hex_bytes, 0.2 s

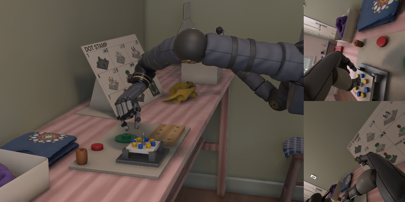R 130 302 1879, -53 -6 -85, -85 3 53, 96, tips 15 -12 123, 21 106 124, 4 106 125, -13 107 122, -28 104 102. L -67 456 1373, 21 91 -36, 83 3 55, 9, tips 15 -30 124, 15 -64 126, 7 -43 73, -10 -41 66, -21 -38 59. Base. Camera 562, 0 26 96, 100 0 0

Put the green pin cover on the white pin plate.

8008008008008008000008008008008008008008008008008008008008008008008C98687A58957F598BE7B80080080080080080080080080080080D80C7FE7F4808800800800
